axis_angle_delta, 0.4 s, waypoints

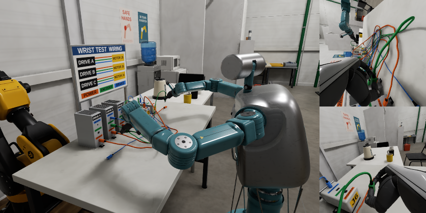R 713 -335 123, 76 0 -65, 0 -100 0, 4, tips 18 33 106, 19 59 108, 6 45 63. L 688 263 112, 65 0 -76, 0 100 0, 4, tips 18 -33 106, 20 -59 108, 6 -45 63. Base. Camera 149 1039 530, 39 -87 -30, -92 -40 -2

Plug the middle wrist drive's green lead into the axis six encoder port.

right position: 0.0 0.0 0.0; gripper: 0.0; thumb: 0.0 0.7 -0.4; index: 0.1 -0.9 -0.5; middle: 0.0 0.0 0.0
left position: 0.0 0.0 0.0; gripper: 0.0; thumb: 0.0 -0.7 -0.4; index: 0.1 0.9 -0.6; middle: 0.0 0.0 0.0
base: 2.8 0.0 -0.1
